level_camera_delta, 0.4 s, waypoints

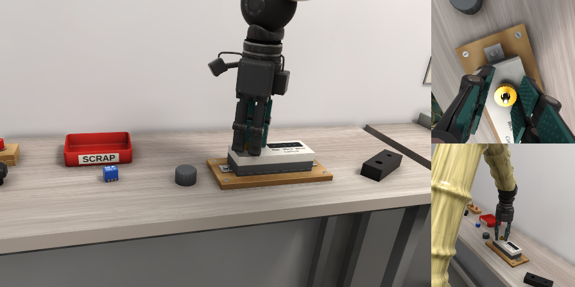R 82 261 623, -1 100 0, 34 1 94, 31. Camera 1183, 3 40 91, 100 -7 0

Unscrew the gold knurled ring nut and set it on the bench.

R501500500500497500469
